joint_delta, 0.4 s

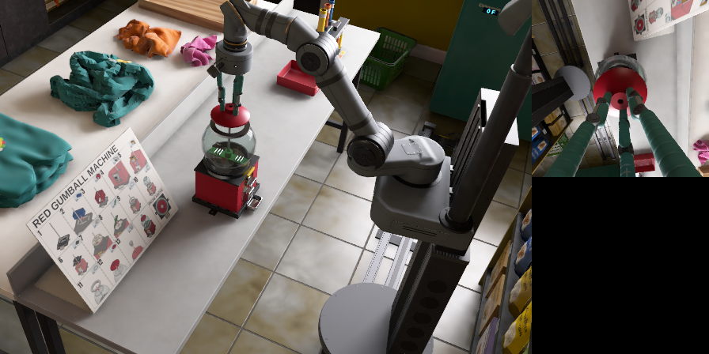R joints -26 38 34 54 -36 112 21, 616 -8 363, 1 1 -100, 93 36 1, 33. Torso joints 778. Base. Camera 246 1312 1362, 13 -72 -68, -96 -25 8

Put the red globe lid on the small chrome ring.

R484522502519516469509490 B500500500
